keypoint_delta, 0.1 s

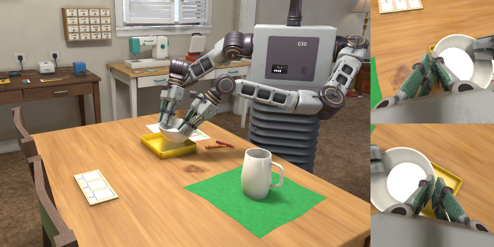R -79 451 1290, -24 88 -40, -72 11 68, 10. L 2 448 1174, -65 76 -9, -44 -28 85, 5. Camera 571, 0 34 94, 100 -1 0

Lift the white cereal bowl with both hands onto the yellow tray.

R486511514492501507505499495 L488511514501501498496498507
